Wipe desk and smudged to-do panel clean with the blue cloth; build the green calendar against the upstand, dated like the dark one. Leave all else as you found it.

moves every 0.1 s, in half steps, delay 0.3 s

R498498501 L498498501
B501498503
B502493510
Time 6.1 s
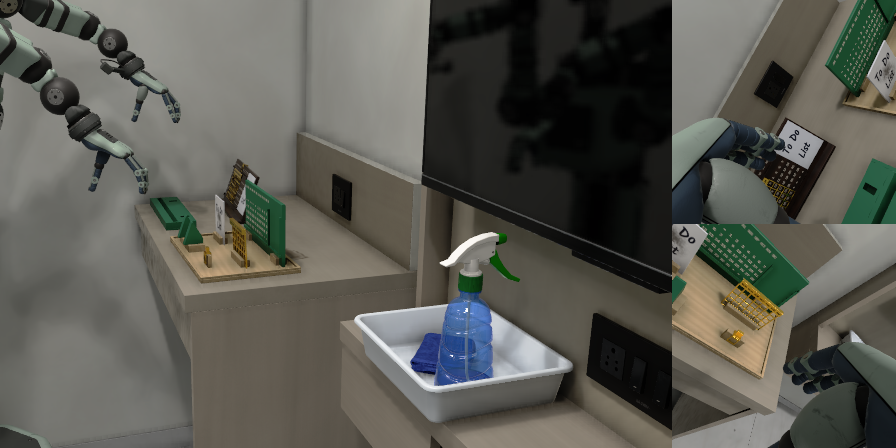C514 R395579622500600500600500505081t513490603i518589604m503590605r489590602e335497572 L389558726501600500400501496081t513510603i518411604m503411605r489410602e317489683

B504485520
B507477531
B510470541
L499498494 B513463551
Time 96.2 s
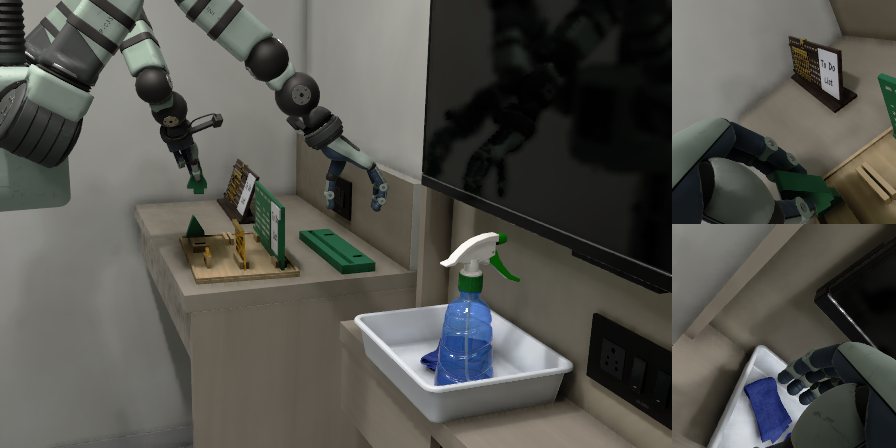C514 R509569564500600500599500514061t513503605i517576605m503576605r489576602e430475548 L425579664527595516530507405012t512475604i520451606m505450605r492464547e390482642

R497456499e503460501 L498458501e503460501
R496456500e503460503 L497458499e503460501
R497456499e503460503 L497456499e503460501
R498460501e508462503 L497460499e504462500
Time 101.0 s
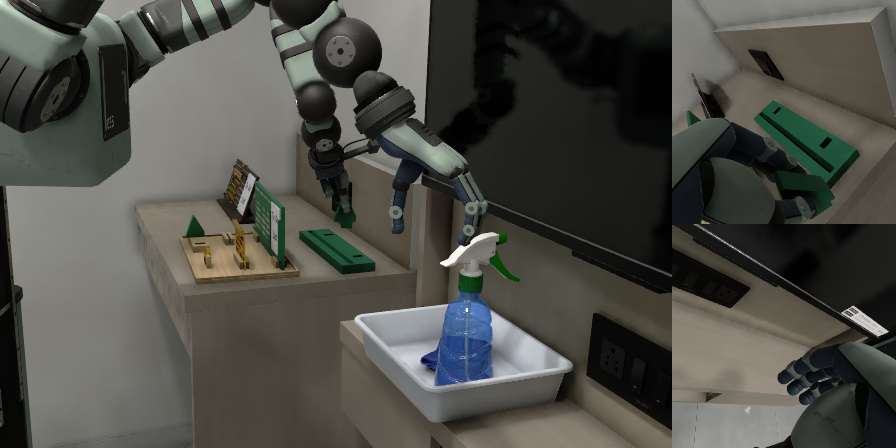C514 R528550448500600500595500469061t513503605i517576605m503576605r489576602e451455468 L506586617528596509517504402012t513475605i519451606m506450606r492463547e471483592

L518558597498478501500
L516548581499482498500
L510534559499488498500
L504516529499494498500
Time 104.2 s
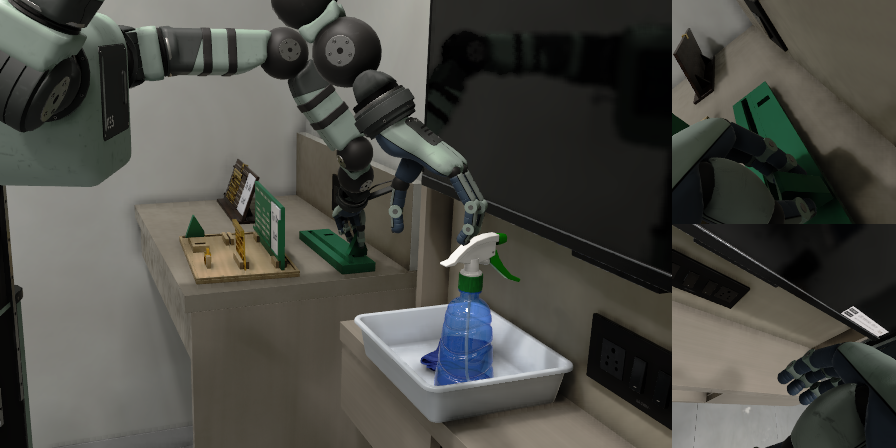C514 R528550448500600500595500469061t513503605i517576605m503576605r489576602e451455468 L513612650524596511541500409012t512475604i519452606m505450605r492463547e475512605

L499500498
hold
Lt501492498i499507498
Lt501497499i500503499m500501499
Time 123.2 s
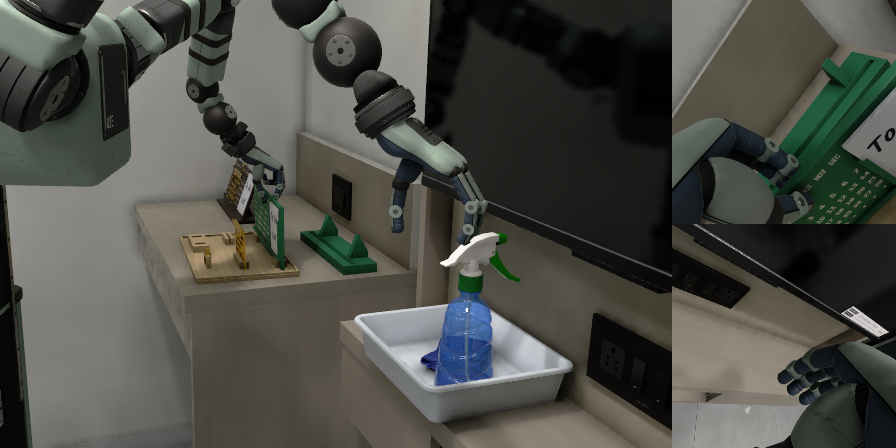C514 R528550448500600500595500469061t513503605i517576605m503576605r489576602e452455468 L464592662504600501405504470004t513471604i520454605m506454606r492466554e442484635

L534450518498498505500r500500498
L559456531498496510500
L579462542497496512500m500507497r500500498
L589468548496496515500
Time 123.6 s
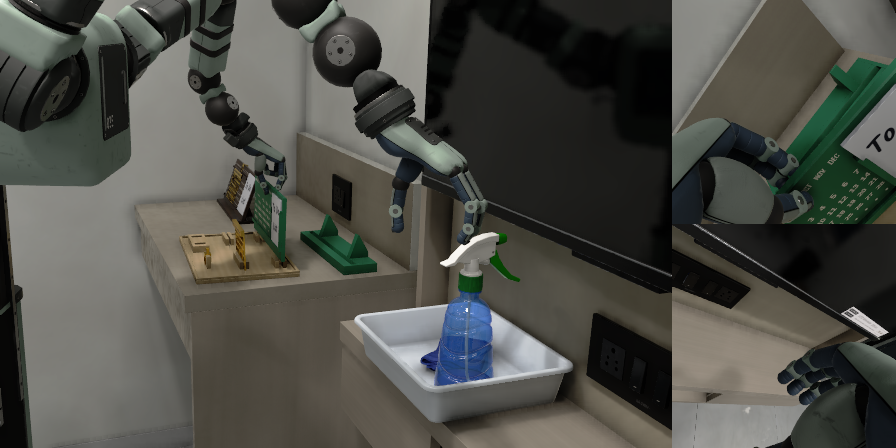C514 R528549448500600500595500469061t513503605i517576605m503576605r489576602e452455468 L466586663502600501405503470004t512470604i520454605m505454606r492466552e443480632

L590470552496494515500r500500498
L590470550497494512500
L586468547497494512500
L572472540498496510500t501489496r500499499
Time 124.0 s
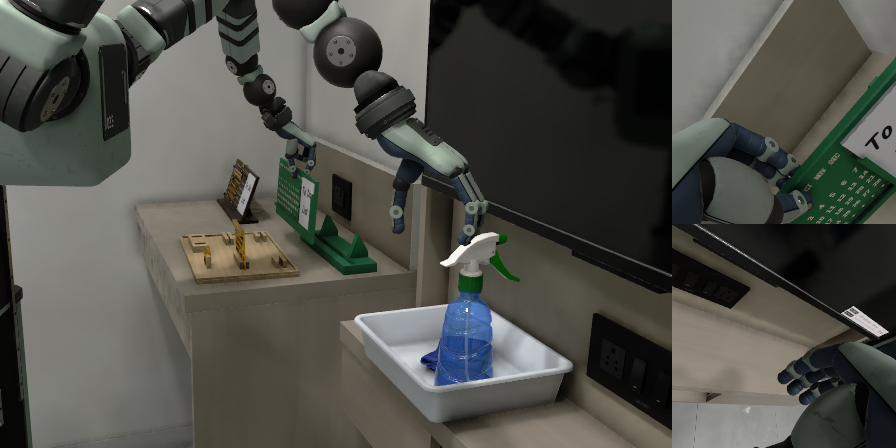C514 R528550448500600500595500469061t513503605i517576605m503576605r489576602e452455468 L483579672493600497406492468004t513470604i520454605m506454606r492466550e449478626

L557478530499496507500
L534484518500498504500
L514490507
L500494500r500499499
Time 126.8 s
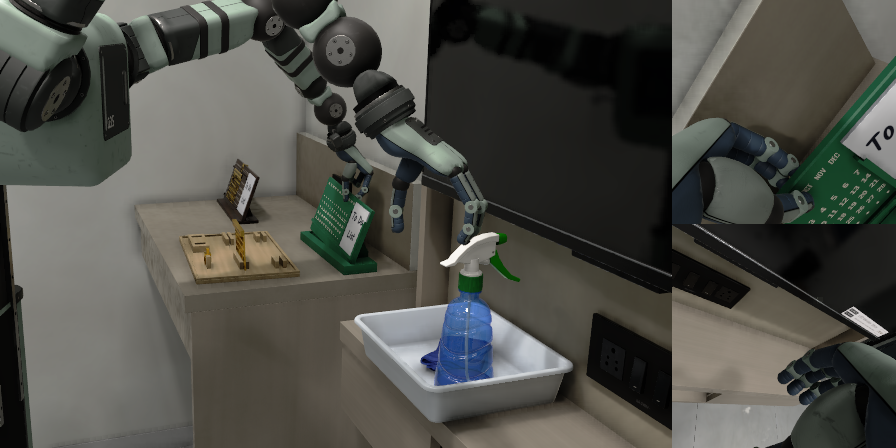C514 R528550448500600500595500469061t513503605i517576605m503576605r489576602e451455468 L509592668476597496408476470004t513471605i520454605m505455605r492464547e463496621

L494512507489496509500
L494512507489496509500
L496510506491498510500
L498506505494498511500
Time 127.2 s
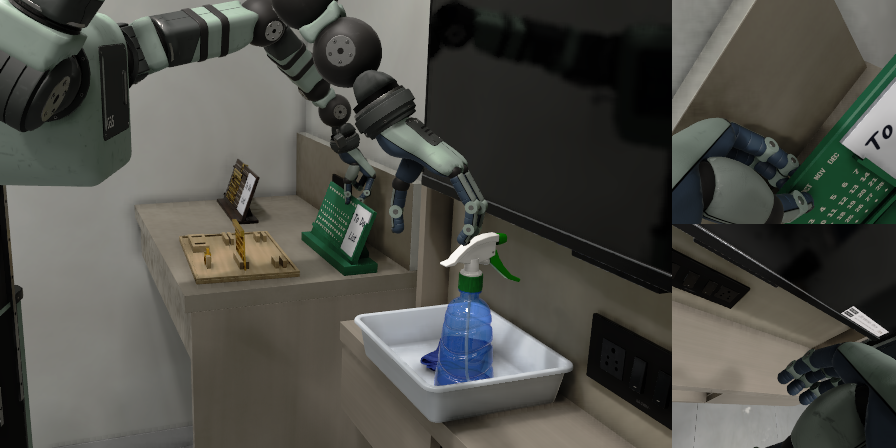C514 R528550448500600500595500469061t513503605i517576605m503576605r489576602e451455468 L510594667472596491409471471004t512471605i520454605m505455605r492463547e463499622

hold
hold
hold
L497496499
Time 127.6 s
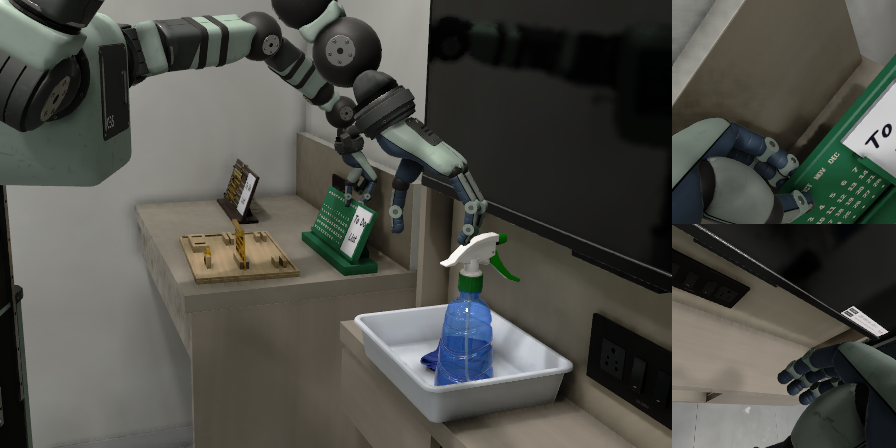C514 R528550448500600500595500469061t513503605i517576605m503576605r489576602e451455468 L510595668465593485412462471004t513471605i520454605m505455605r492463547e461506627

L497496499500500500500
L497498499
hold
hold
hold
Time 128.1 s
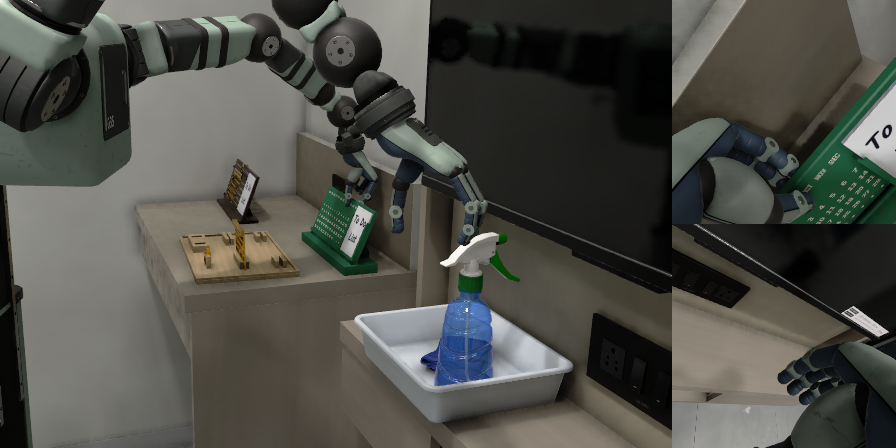C514 R528550448500600500595500469061t513503605i517576605m503576605r489576602e451455468 L510595669465592484412462471004t513471605i520454605m505455605r492463547e461506627

L498496496
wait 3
L497498497t500493498i499502499m500504498
Lt500499500i500501500m500501500
Lt500501500i500499500m500499500
hold
Lt500501500i500499500m500499500
Li500499500m500499500
Lt500504500i500496500m500496500
Lt500507500i500492500m500491500r500501503
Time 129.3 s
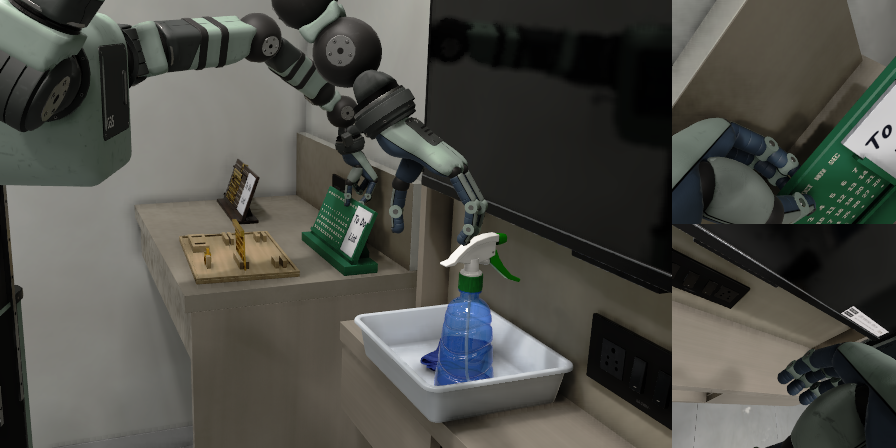C514 R528550448500600500595500469061t513503605i517576605m503576605r489576602e451455468 L510595669465592484412462471007t512473605i520453605m506454605r492463547e461506627

Lt500505500r500501504
Lt500502499r500501504
Lr500501505
hold
L499492498502500495500r500501504
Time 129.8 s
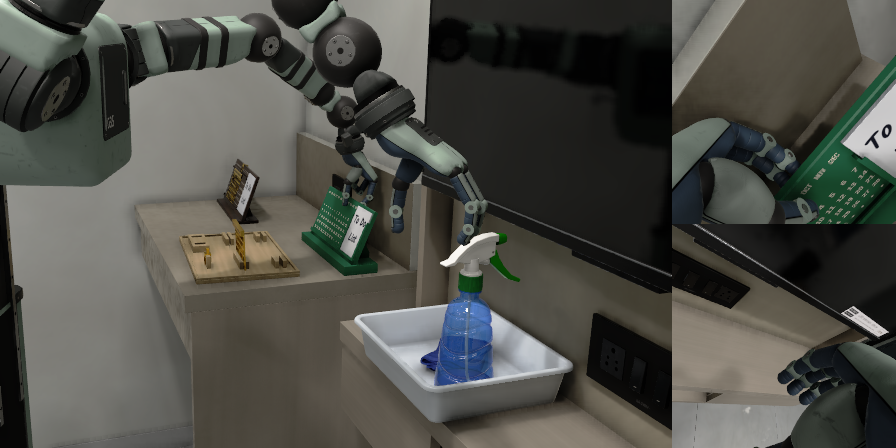C514 R528550448500600500595500469061t513503605i517576605m503576605r489576602e451455468 L510595669465592484412462471019t512478605i520447605m506446605r492464549e461506627

L503478501506500484500
L500462500509502476500
L489448496509500476500
L468448486508500479500
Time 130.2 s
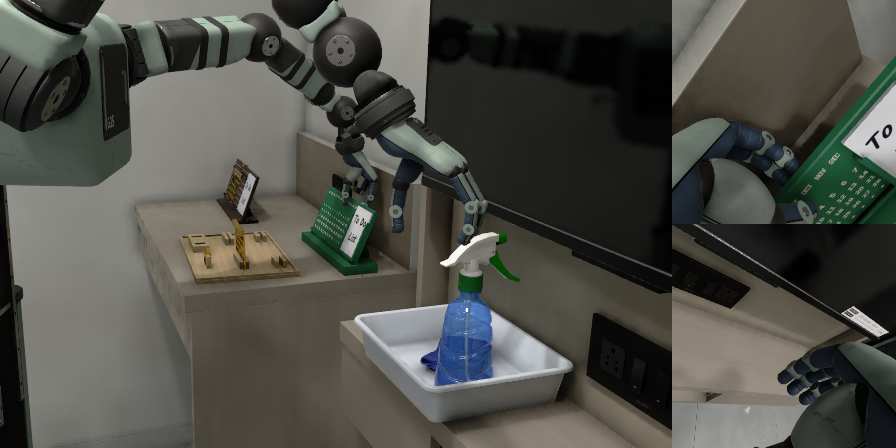C514 R528550448500600500595500469061t513503605i517576605m503576605r489576602e451455468 L510595669466593485412463471020t512477604i520445605m506444606r492465554e461506627

L434462468507500482500
L404478455506500484500
L390486448506500484500
L386492445506500484500
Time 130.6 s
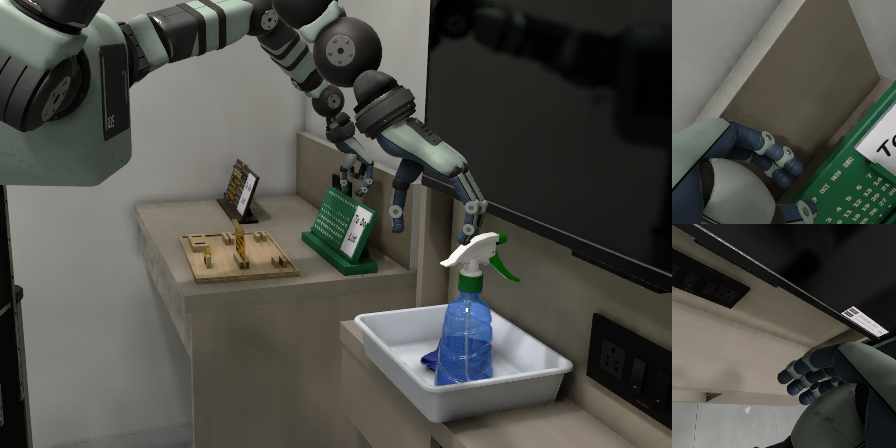C514 R528550448500600500595500469061t513503605i517576605m503576605r489576602e451455468 L508587668482598491407480470020t512477604i520445605m506444606r492466555e460492623

L386498445508500483500
L387504447505500482500
L390512448505500482500
L391522450506502484500
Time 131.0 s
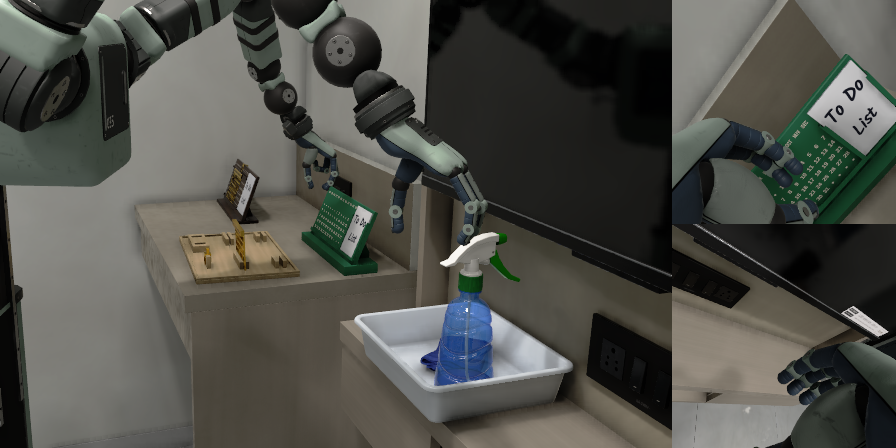C514 R528550448500600500595500469061t513503605i517576605m503576605r489576602e451455468 L488583659494600496405493469020t512477604i520445605m506444606r492466555e455478619

L396534452506502484500
L409540457506502484500
L428534466506500489500
L450524476504500494500
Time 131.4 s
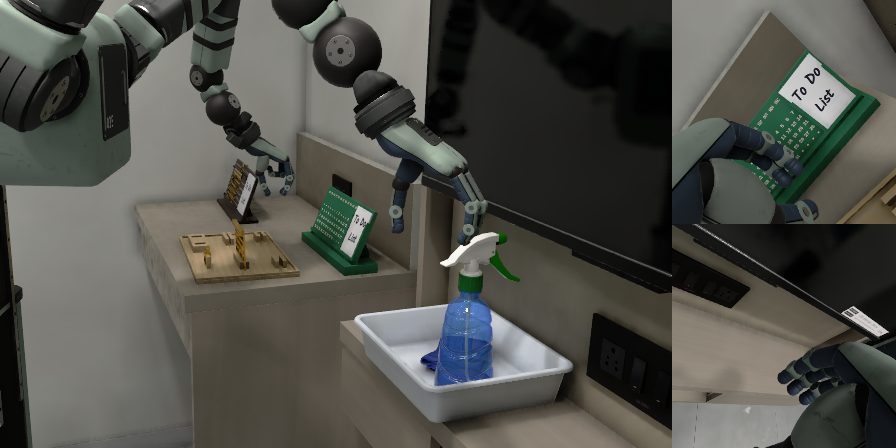C514 R528550448500600500595500469061t513503605i517576605m503576605r489576602e451455468 L466586648506600501405506469020t512477604i520445605m506444606r492466555e445477629

L477510486
hold
hold
L497500499
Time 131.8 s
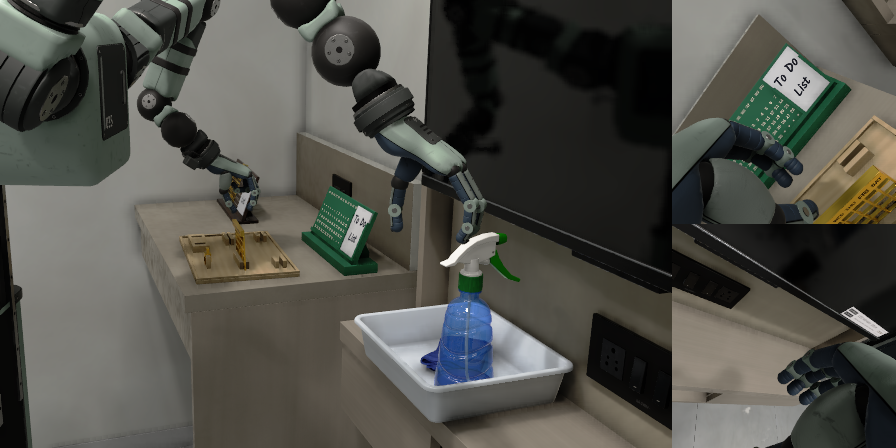C514 R528549449500600500595500469061t513503605i517576605m503576605r489576602e452455468 L451593641514599505406515468020t512477604i520445605m506444606r492466555e429490644

hold
hold
hold
L497516499502502499500
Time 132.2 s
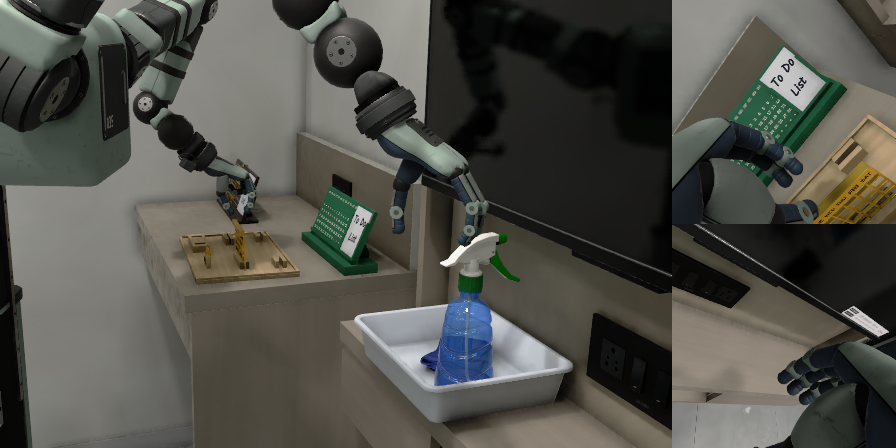C514 R528550448500600500595500469061t513503605i517576605m503576605r489576602e452455468 L450593641514599505406515469020t512477604i520445605m506444606r492466555e429491644

L496536500
L496544500
L496538500
L497522499
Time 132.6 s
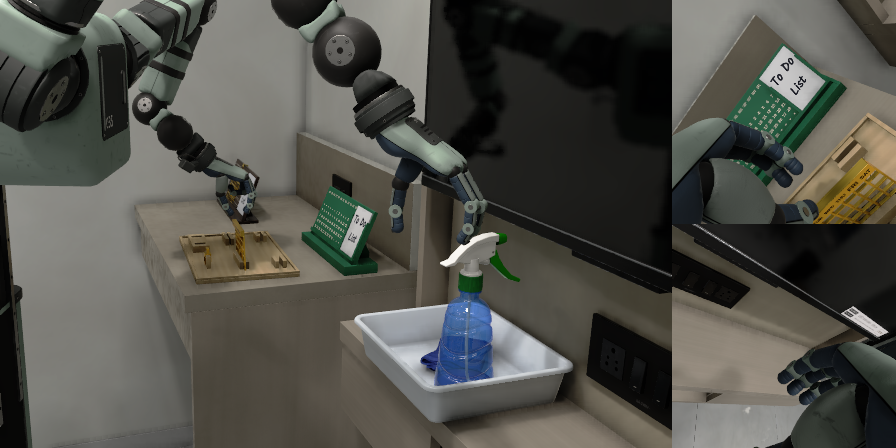C514 R528550448500600500595500469061t513503605i517576605m503576605r489576602e452455468 L450594641514599505406515469020t512477604i520445605m506444606r492466555e428492645

hold
hold
hold
Lt500499501i500502500m500502500
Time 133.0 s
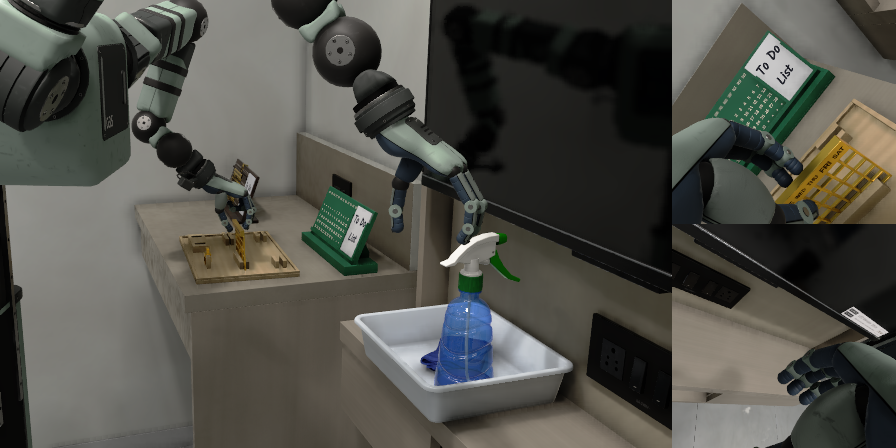C514 R528549449500600500595500469061t513503605i517576605m503576605r489576602e452455468 L449602641515599505406515470020t512477604i520445605m506444606r492466555e423499649

Lt500496501i500505500m500506500
Lt500496500
Lt500494500i500505500m500506500
Lt500494500i500505500m500506500
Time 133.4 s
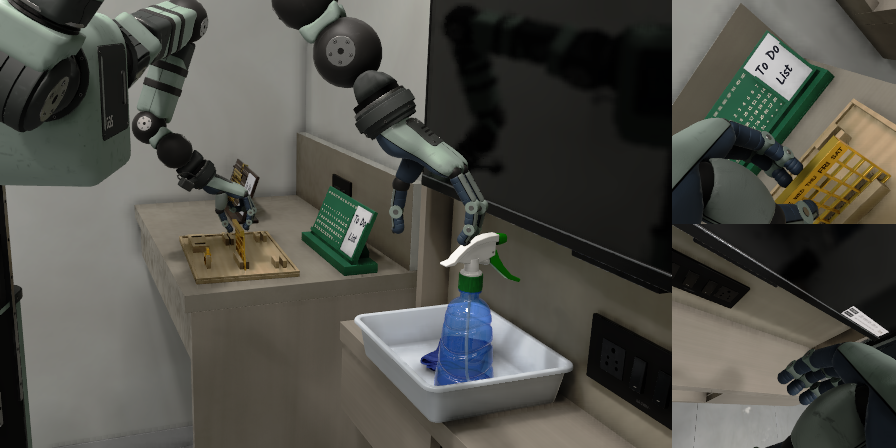C514 R528550448500600500595500469061t513503605i517576605m503576605r489576602e452455468 L450602641514599505406515470020t512477604i520445605m506445606r492466555e423499649

Lt500495500i500505500m500506500
Lt500495500i500506500m500501500
Lt500498499i499502499m499503498
Lt501493498i499503499m499504498r500500499
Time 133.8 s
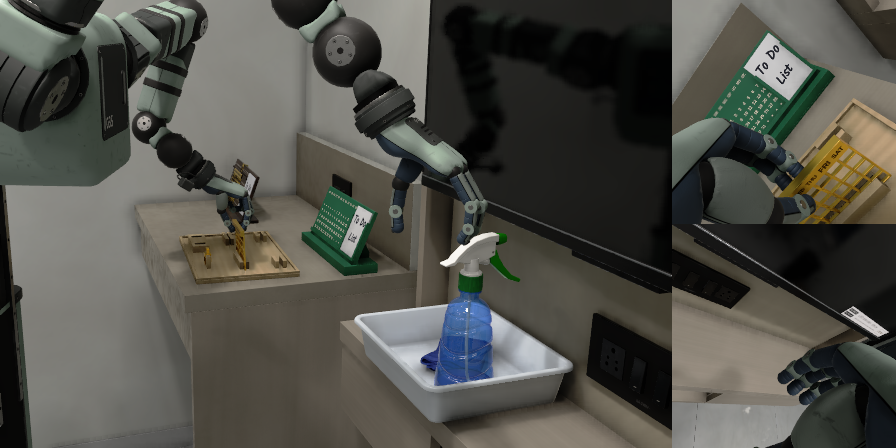C514 R528550448500600500595500469061t513503605i517576605m503576605r489576602e452455468 L450602641515599505406515470008t513472605i520451605m506451606r492466555e423499649

Lt501489496i498505498m499507497r500500497
L497496499t501488496i499506498m500507497
L497478499
L503460501r500500498
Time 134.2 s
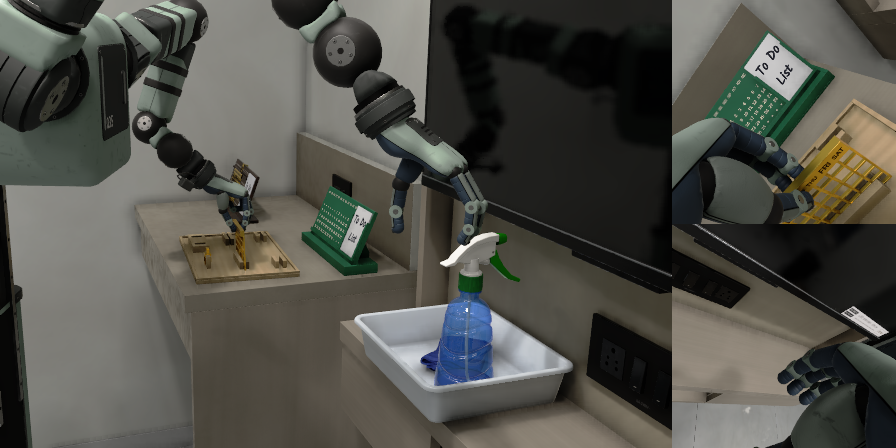C514 R528550448500600500595500469061t513503605i517576605m503576605r489576602e452455468 L450602641515599505406515470005t513470605i520452606m505452606r492466555e423499649

L522456516500500500500r500500498
L546466535499498503500r500500498
L566476552497498503500
L578482564498498505500r500500498
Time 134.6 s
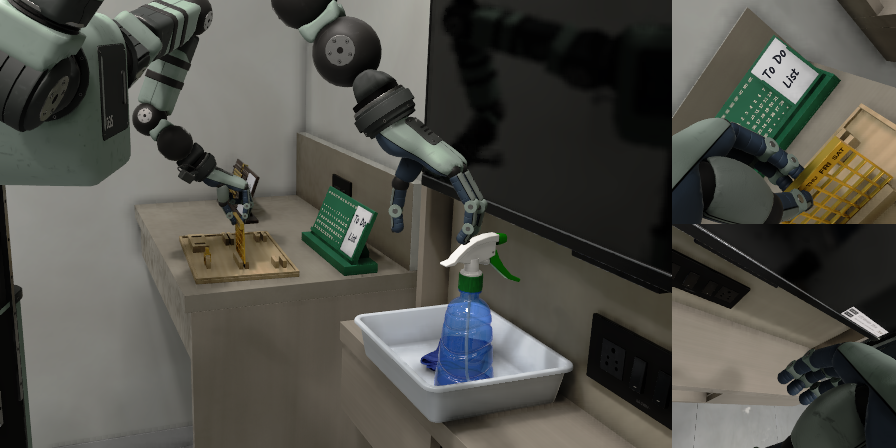C514 R528549449500600500595500469061t513503605i517576605m503576605r489576602e452455468 L450598642514599505406515470004t513469605i520453606m506453606r492466552e426496647

L582486569500496504500
L582488567500496504500
L582488567497496503500r500499498
L581486565497496503500
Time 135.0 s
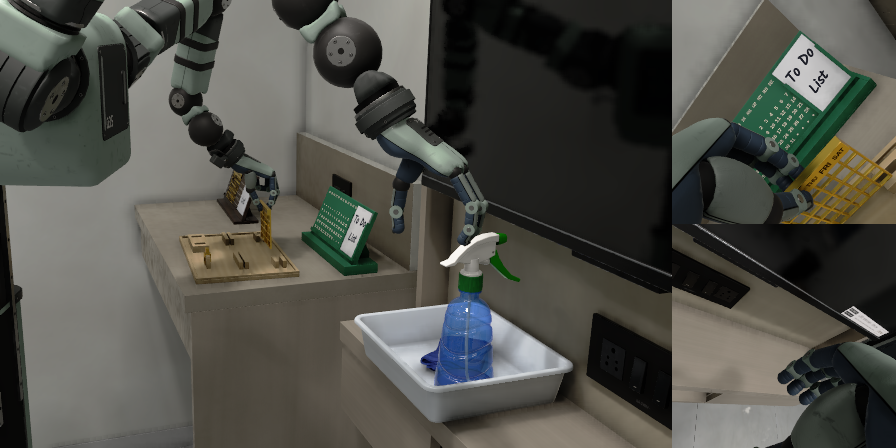C514 R528550448500600500595500469061t513503605i517576605m503576605r489576602e452455468 L465593654512599504406512469004t513469605i520453606m506453606r492466550e437486639

L579486566499496503500
L575488561500496504500
L560490548r499499499
L544490535501498502500
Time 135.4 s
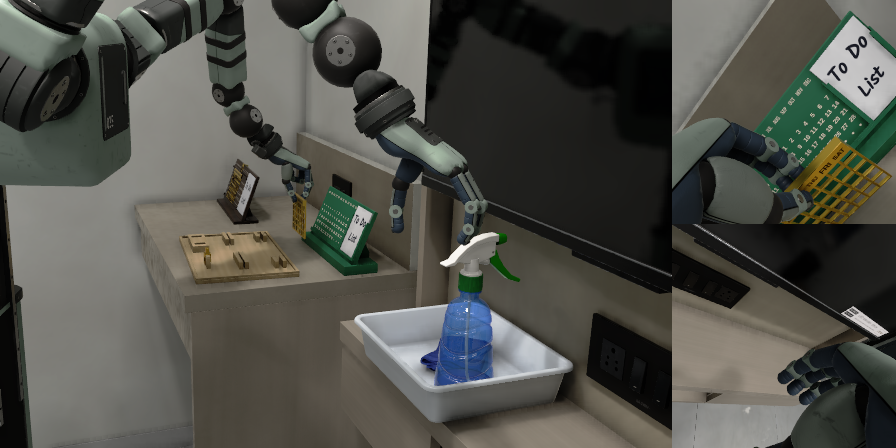C514 R528550448500600500595500469061t513503605i517576605m503576605r489576602e452455468 L482591668509600503406509466004t513469605i521453606m506453606r492465548e444485634

L521492517
hold
L497496497
hold
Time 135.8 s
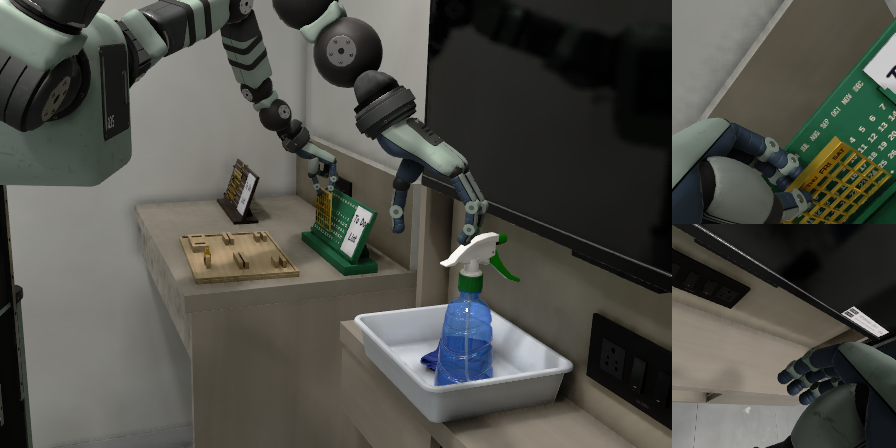C514 R528550448500600500595500469061t513503605i517576605m503576605r489576602e451455468 L494590678506600502407507465004t513469605i521453606m506453606r491464547e447489634

L499500498
L503506503499500503500
L507514506498498505500
L509516505498498505500
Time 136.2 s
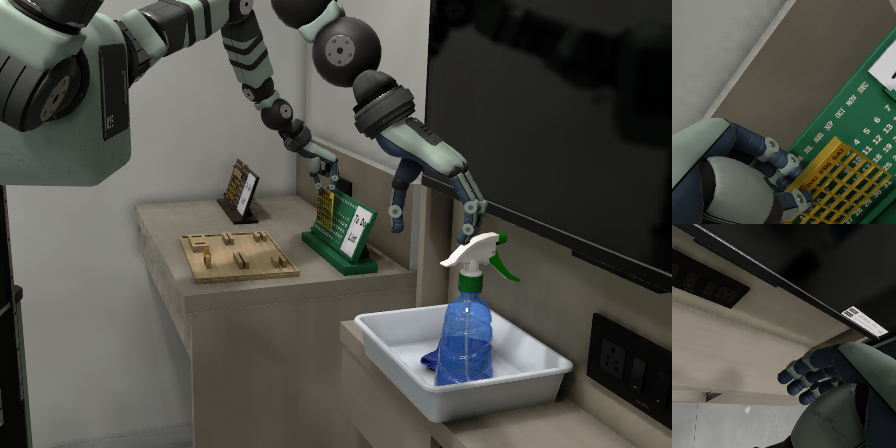C514 R528550448500600500595500469061t513503605i517576605m503576605r489576602e451455468 L494590678507600502407507465004t513469605i521453606m506453606r491464547e447489634

L508516503500498504500
L503514501500498504500
L499512498500500504500
L496510495497500503500
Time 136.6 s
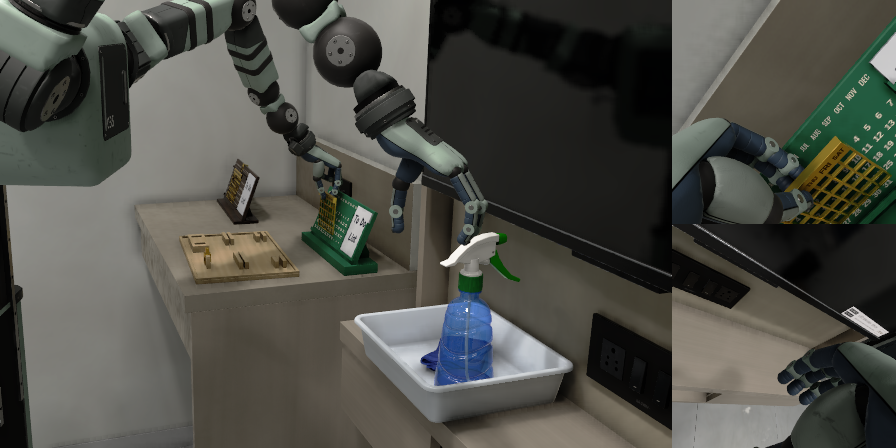C514 R528550448500600500595500469061t513503605i517576605m503576605r489576602e451455468 L496593679503600501407503464004t513469605i521453606m506453606r491464547e448492634

L494510496497500503500
L495506498499500503500
hold
hold
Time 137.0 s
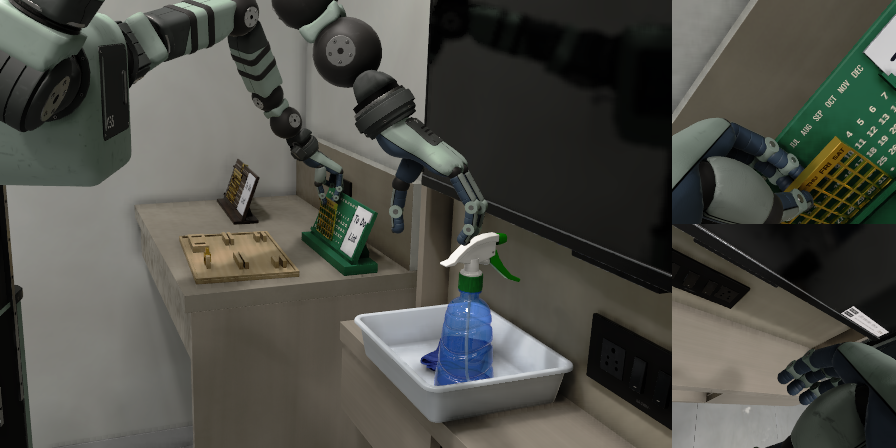C514 R528550448500600500595500469061t513503605i517576605m503576605r489576602e451455468 L496596679500600500407500463004t513469605i521453606m506453606r491464547e450495635

hold
Lt501494498i499503499m499503499
Lt500501500i500501500m500501500
Li500499500m500499500
Li500499500
Lt500501500i500498500m500498500
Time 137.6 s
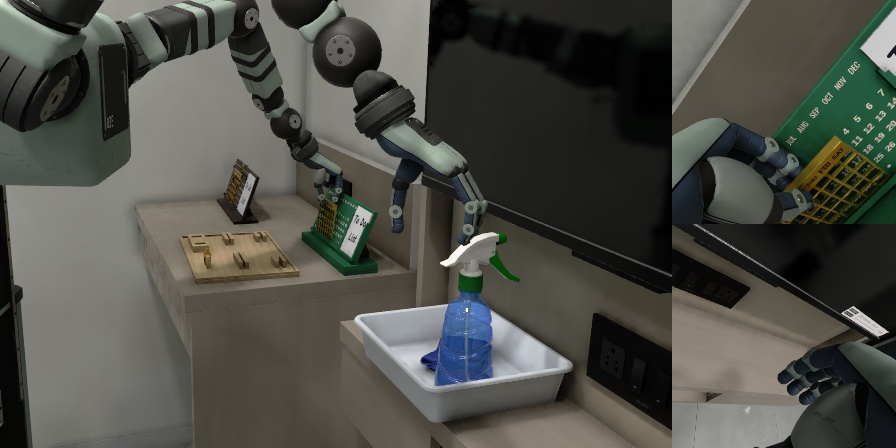C514 R528550448500600500595500469061t513503605i517576605m503576605r489576602e452455468 L496597679499600500407499463004t513470605i520453606m506453606r491464547e450495635

Li500498500m500498500
Lt500505500i500495500m500494500
Lt500506499i500494499m500491499r500501504
Lt500504500m499490499r501502505
Lm499492499r501502506
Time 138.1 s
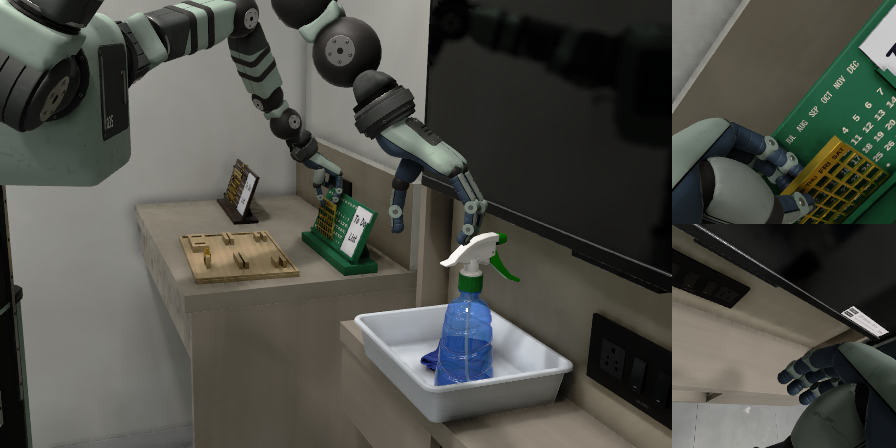C514 R528550448500600500595500469061t513503605i517576605m503576605r489576602e452455468 L496597679499600500407499463008t512472605i521451606m506452606r491464547e450495635

L499498498r500501505
hold
L499488498m500498501r500500503
L497472499m500499501
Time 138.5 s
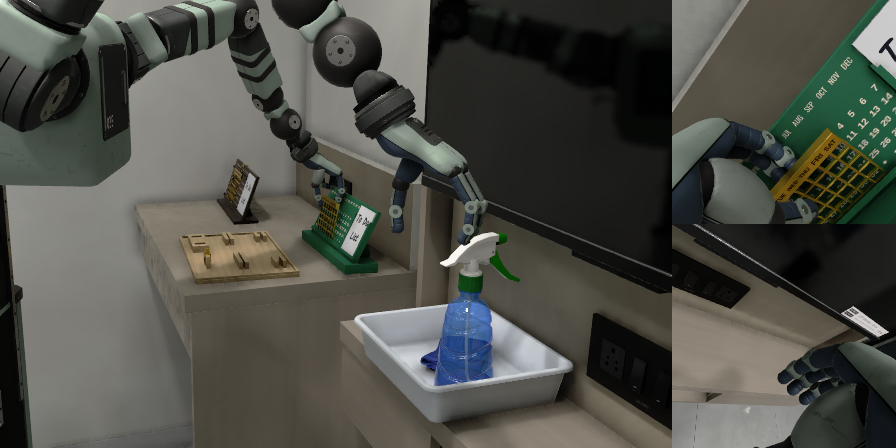C514 R528550448500600500595500469061t513503605i517576605m503576605r489576602e452455468 L496597679499600500407499463020t512477605i521445605m505443604r492466552e450496635

L499456498
L498450496i499500500m500500501
L498450496m500501501
L497454497m500503501
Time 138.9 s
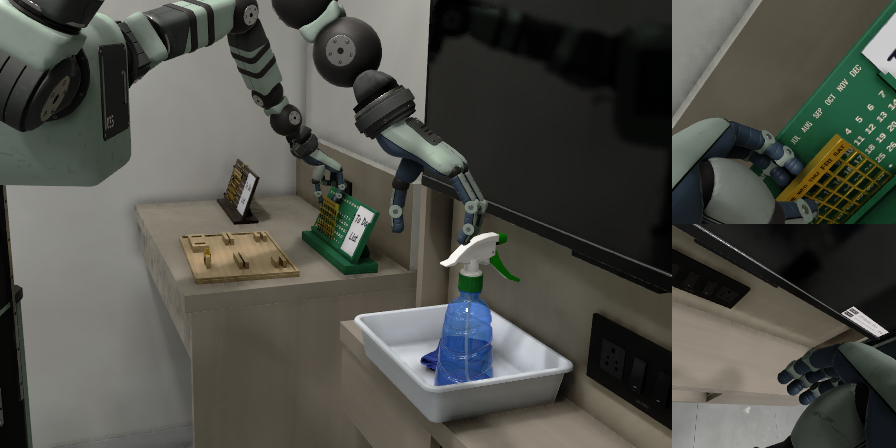C514 R528550448500600500595500469061t513503605i517576605m503576605r489576602e451455468 L495594679499600500407499463020t512477605i521445605m505443605r492466555e450494634

L497466499m500503500
hold
L497496499
L497498499
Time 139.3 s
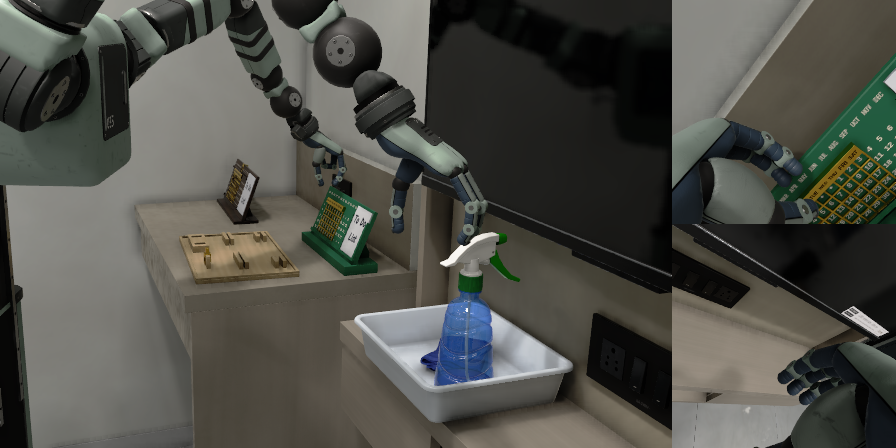C514 R528550448500600500595500469061t513503605i517576605m503576605r489576602e451455468 L496584679499600500407499463020t512477605i520445605m505444606r492466556e448486632

hold
Li500499501
Lt500508501i499490502m500507495
Lt500520501i497478502m499516480
Lt500529499i496471499m500518467
Lt500528498i495475497m500511468
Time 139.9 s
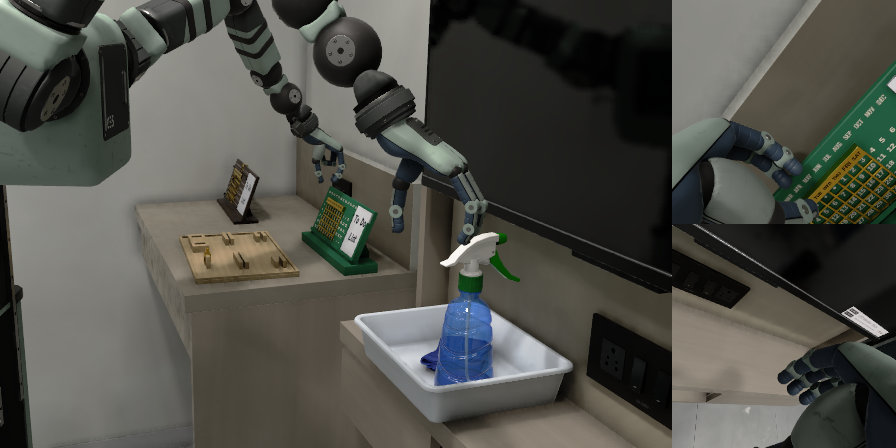C514 R528550448500600500595500469061t513503605i517576605m503576605r489576602e451455468 L496583679499600500407499463019t512477605i520444605m505445605r492466556e448485631

Li498486497m501503477
Li497494498m501500488
Lm500500494
Lm500500497
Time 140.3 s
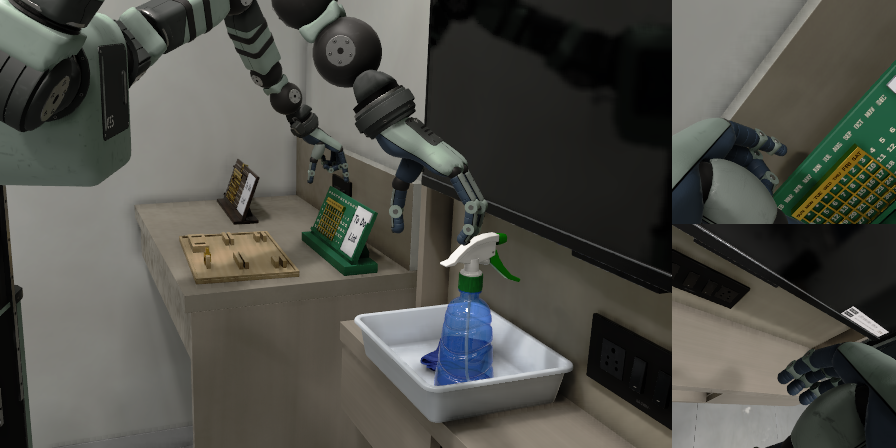C514 R528550448500600500595500469061t513503605i517576605m503576605r489576602e451455468 L496583679499600500407499463054t512505605i515414605m505464572r492466556e448485631

L486502489t500493501i499503501
L465510474501500497500t500489501i499507501
L437520456503498497500t500487501i499510501
L415526441502498495500t500488500i500511500
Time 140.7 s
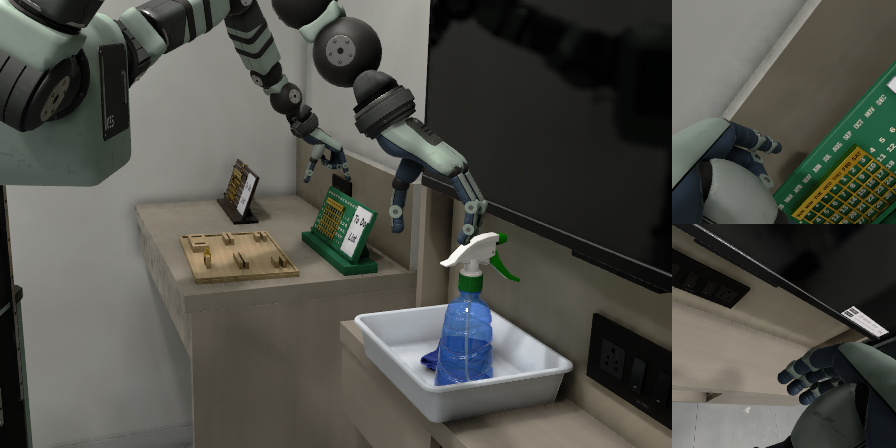C514 R528550448500600500595500469061t513503605i517576605m503576605r489576602e451455468 L496583679499600500407499463061t512510603i513411604m505463563r492466556e448485631

L405530432502498495500t500488500i500510500
L400534432501498493500t500488500i500510500
L400536430501498493500t500488500i500511500
L400536430501500493500t500488500i500511500
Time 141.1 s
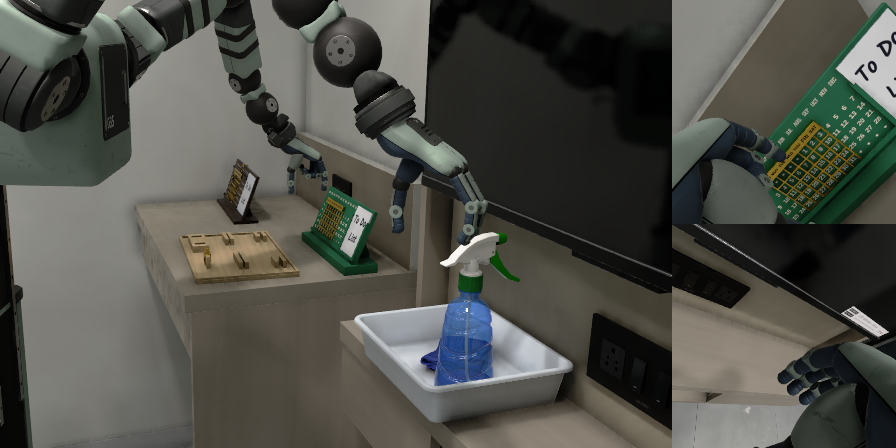C514 R528550448500600500595500469061t513503605i517576605m503576605r489576602e451455468 L482588670502600501407502462040t512496604i513423605m505463563r492466556e446482631

L402534431504500494500i500512500
L400534430504498494500t500499500i500506500
L400534430501498493500t501498499i501506499m500500499r500500499
L402532431501500493500t500501500i500501500m500499500r500501500
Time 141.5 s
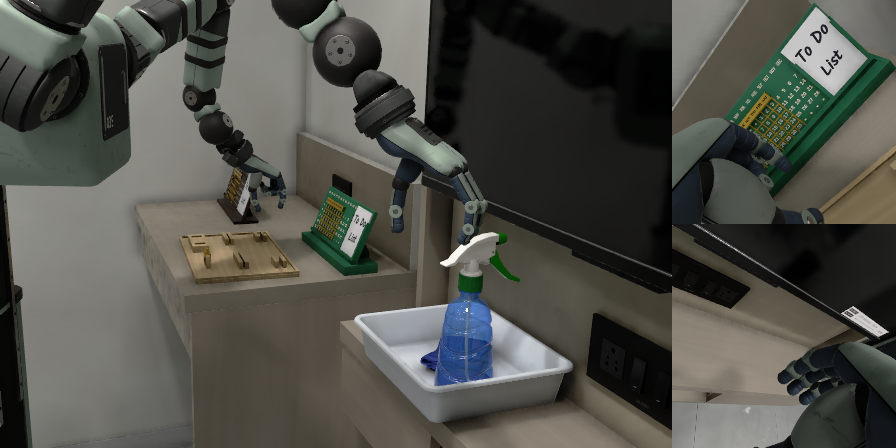C514 R528550448500600500595500469061t513503605i517576605m503576605r489576602e452455468 L462596655507600503408507461020t512482605i513436605m505463563r492466556e439484637

L413528440504500494500t500497500i500504500m500500501r500501500e399584544
L432522454504500494500m500500501r500500501e412572528
L457516466t500496499m500501500r500499500e443548514
Lt500499500i499500500
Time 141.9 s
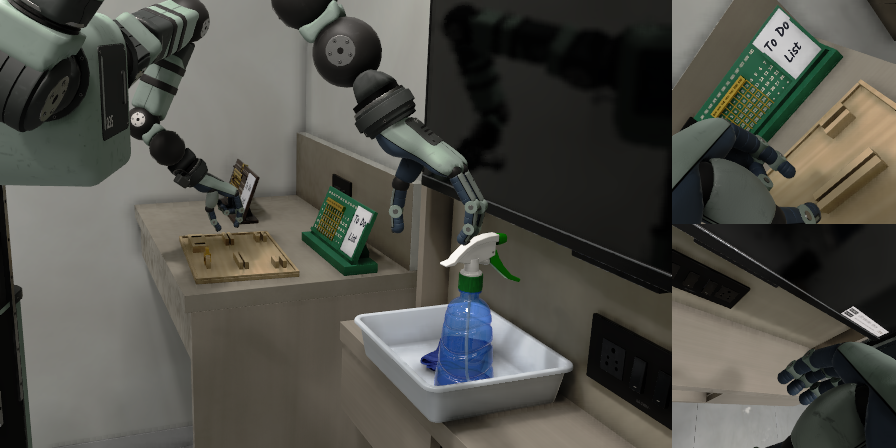C514 R528549448500600500595500469061t513503605i517576605m503576605r489576602e452455468 L442603641511599505409512460015t513480604i513441605m505463562r492467555e424499648

L496500495500500500500t500499500i500501500
L499498498t500495499i500505499m500500499r500500499
Lt500501500i500499500m500499500r500501500
L497508499t500497499i500504499
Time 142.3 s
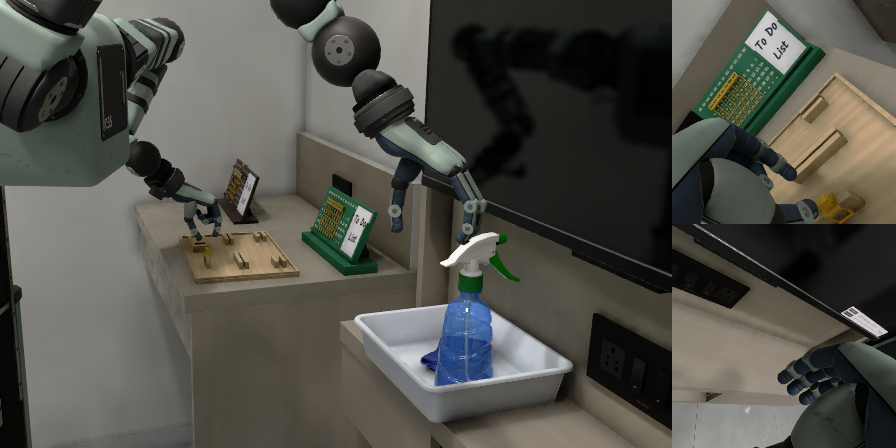C514 R528549448500600500595500469061t513503605i517576605m503576605r489576602e452455468 L434606636513599506410514460011t513477604i513444605m505464562r492466556e411510652

L498524501497502503500t500502501i500498501
L501536502497504503500
L503536501
L499526498r500499500
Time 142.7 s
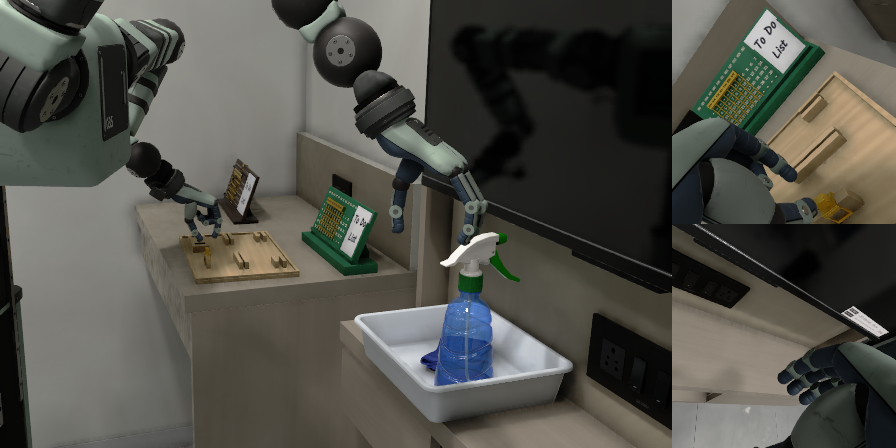C514 R528550448500600500595500469061t513503605i517576605m503576605r489576602e452455468 L434607636513599505410514460008t513476604i513446605m505463562r492467555e411510652

L497512499
L497502499
L499498498498500501500
hold
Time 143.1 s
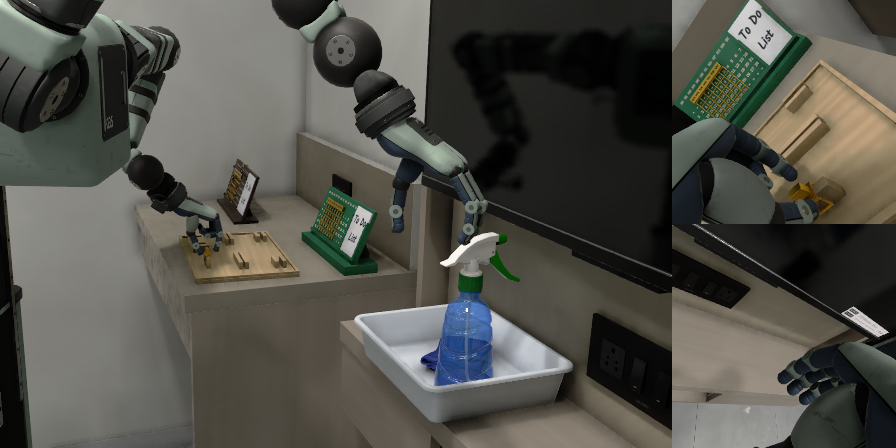C514 R528550448500600500595500469061t513503605i517576605m503576605r489576602e452455468 L435614636511599504409512461011t513477605i513444606m505463562r492466555e408514652

L499498498500500500500
Lt500496500i500505500
Lt500494500i500506500
Li500507500
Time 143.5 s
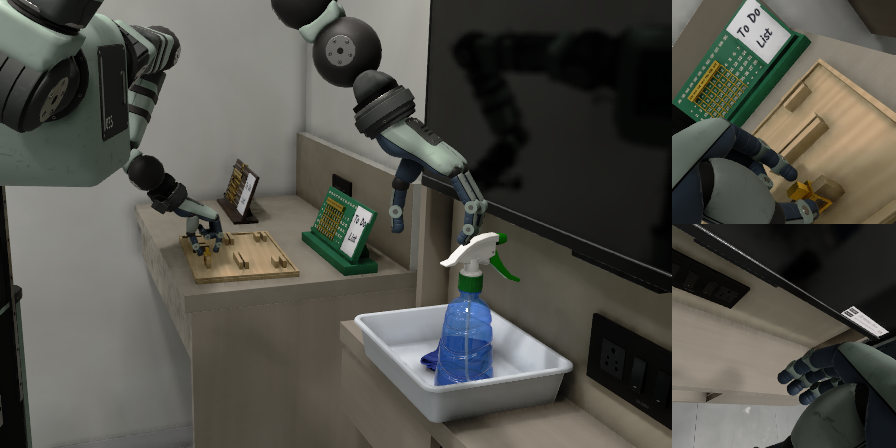C514 R528550448500600500595500469061t513503605i517576605m503576605r489576602e452455468 L435614636511599503409511461011t513477605i513444606m505463562r492466556e408514652

Li501507500
Lt500500499i501507500
Li501506499
Lt501494498i501505498
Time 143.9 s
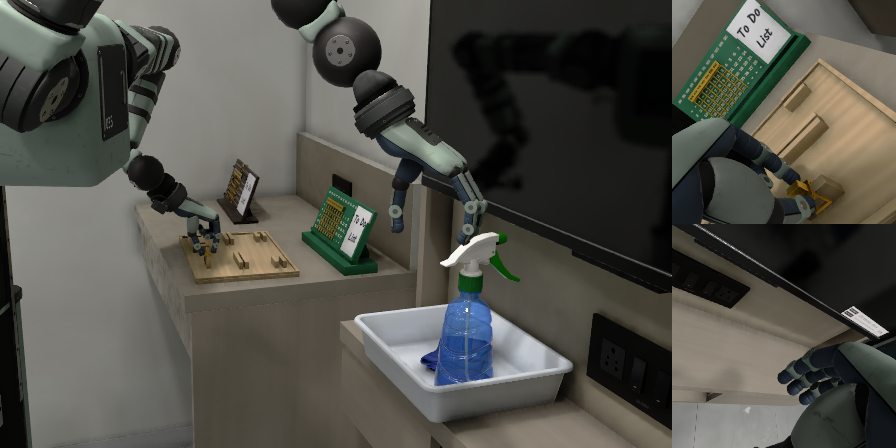C514 R528550448500600500595500469061t513503605i517576605m503576605r489576602e452455468 L434614636511599503409511461004t513473605i513450606m505463562r492466556e408514652

Lt501489498i501507497m500500498r500500498
L497488497t501489498m500500497
L499466498t501491498r500500497
L511444506501500502500i501507497m500500497
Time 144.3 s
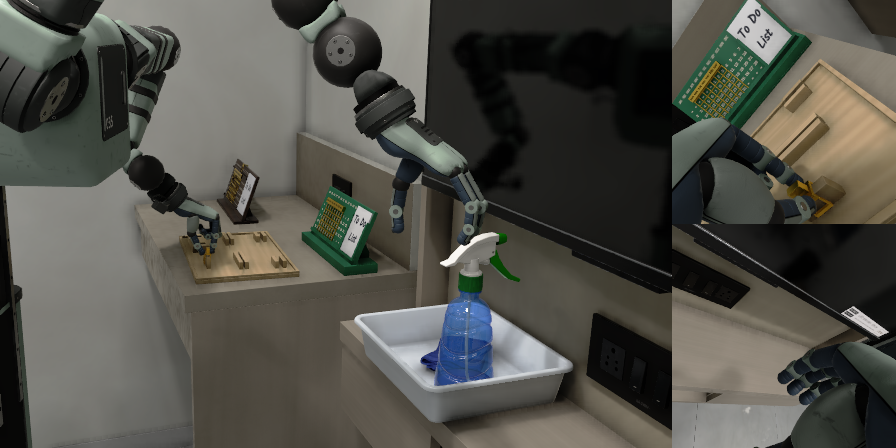C514 R528550448500600500595500469061t513503605i517576605m503576605r489576602e452455468 L435614636511599503409511461002t513473604i514454606m505463562r492466555e408514652

L532426514500500504500t501492498i502509497m500500497r500500498
L550416524497498508500t501491497i502510496r500500498
L561412530497498508500t501490497i502510496m500500497r500500498
L568414536498498510500e604374409
